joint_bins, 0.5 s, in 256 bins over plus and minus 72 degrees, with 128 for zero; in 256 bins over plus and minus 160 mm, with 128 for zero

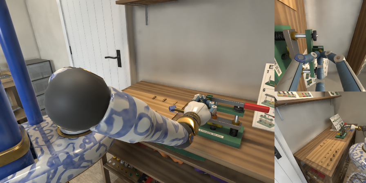R joints -70 -75 -125 120 76 39 -142, 475 -279 163, 98 21 0, 10 -49 87, 0, tips 0 -9 146, 7 4 146, -7 4 146. Torso joints 534. Base. Camera -104 -559 464, 59 72 -38, 76 -65 -6

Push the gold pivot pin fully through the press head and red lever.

127 127 129 127 129 127 127 5 128 124 131 134 132 132 122 131 132 128 128 128 128
